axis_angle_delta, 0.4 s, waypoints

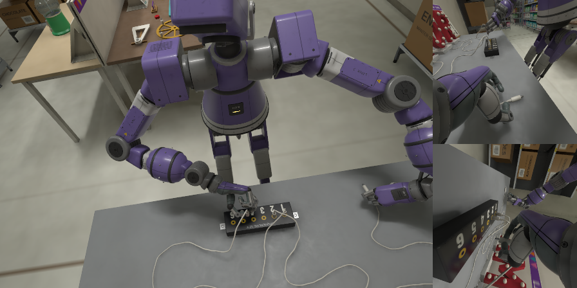R 366 -19 99, 85 24 -46, -24 97 6, 1, tips 18 35 106, 19 56 108, 7 45 63, -10 43 56. L 317 424 28, -45 -6 -89, -13 99 0, 16, tips 17 -25 107, 17 -69 108, 6 -43 74, -10 -40 66. Base. Camera 736 -30 941, -64 -6 -77, 9 98 -15

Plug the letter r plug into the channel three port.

right position: -0.4 1.9 -1.3; rotation: -0.06 -0.96 -0.27 0.9; gripper: 0.1; thumb: 0.1 0.5 -0.2; index: 0.0 -0.6 -0.3; middle: 0.0 0.0 0.0; ring: 0.0 0.0 0.0
left position: 0.0 0.0 -0.1; gripper: 1.6; thumb: 0.0 0.0 0.0; index: 0.0 0.0 0.0; middle: 0.0 0.0 0.0; ring: 0.0 0.0 -0.1
base: 0.0 0.0 0.0
